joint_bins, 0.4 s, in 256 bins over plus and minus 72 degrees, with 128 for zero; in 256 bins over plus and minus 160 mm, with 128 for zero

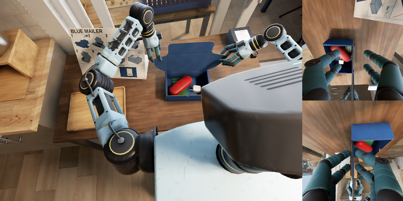R joints 49 47 -49 81 104 -75 -157, 535 -171 172, 4 71 -70, -100 6 1, 9, tips 19 -12 131, 19 13 131, -19 13 131, -19 -12 132. L joints 72 34 -60 82 80 -100 -138, 545 160 243, 0 -17 -99, 100 -1 0, 50, tips 18 32 131, 19 -34 131, -19 -35 131, -19 34 131. Torso joints 731. Base. Camera 29 131 859, 40 9 -91, -1 -99 -10

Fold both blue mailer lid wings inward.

127 127 128 128 127 129 129 1 128 133 128 128 124 128 128 124 128 128 132 127 127 128 128 128 127 129 128 82 128 124 128 128 132 128 128 132 128 128 124 128 128 128 128 128
